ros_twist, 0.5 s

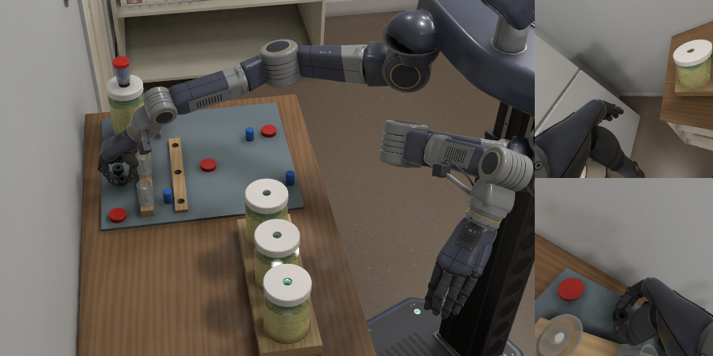R 661 -541 897, 0 0 -100, 84 -54 0, 19, tips 15 28 124, 24 60 126, 6 63 125, -10 40 64, -21 39 57. L 356 237 1084, -1 0 -100, -94 -34 0, 96, tips 15 12 123, 21 -106 124, 4 -106 125, -13 -107 122, -28 -104 102. Base. Camera 1106 815 2158, -40 -62 -67, -84 54 0

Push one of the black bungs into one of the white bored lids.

right_twist: {linear: {x: -0.018, y: 0.112, z: 0.137}, angular: {x: 0.01, y: -0.01, z: 0.35}}
right_gripper: {position: 0.004}
right_thumb: {thumb_x: 0.001, thumb_y: 0.004, thumb_z: -0.001}
right_index: {index_x: -0.001, index_y: -0.003, index_z: -0.001}
right_middle: {middle_x: -0.001, middle_y: -0.002, middle_z: -0.002}
right_ring: {ring_x: 0.000, ring_y: 0.000, ring_z: -0.009}
right_little: {little_x: 0.000, little_y: 0.001, little_z: -0.008}
left_twist: {linear: {x: 0.000, y: 0.000, z: 0.000}, angular: {x: 0.00, y: 0.00, z: 0.00}}
left_gripper: {position: 0.096}
left_thumb: {thumb_x: 0.000, thumb_y: 0.000, thumb_z: 0.000}
left_index: {index_x: 0.000, index_y: 0.000, index_z: 0.000}
left_middle: {middle_x: 0.000, middle_y: 0.000, middle_z: 0.000}
left_ring: {ring_x: 0.000, ring_y: 0.000, ring_z: 0.000}
left_little: {little_x: 0.000, little_y: 0.000, little_z: 0.000}
cmd_vel: {linear: {x: 0.000, y: 0.000}, angular: {z: 0.000}}
